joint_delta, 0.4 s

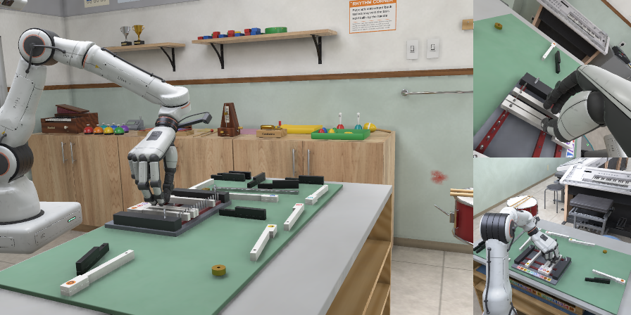R joints -10 17 103 -66 95 100, 566 -63 78, 3 -6 -100, -25 -97 5, 19, tips 21 47 176, 34 86 178, 9 87 178, -13 57 88, -31 57 80. Torso joints 385. Base. Camera 999 -1211 387, -19 97 -17, 98 18 -4

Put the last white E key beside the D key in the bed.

R501493492495516484499t500500501i500500500m500500500r499500505l500500503
